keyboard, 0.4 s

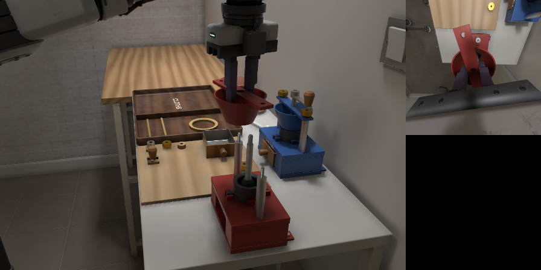R 65 210 598, 0 100 0, 90 0 44, 26. Camera 1328, 0 44 90, 100 1 0

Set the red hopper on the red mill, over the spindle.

> d15 f32 s19 e12 x25
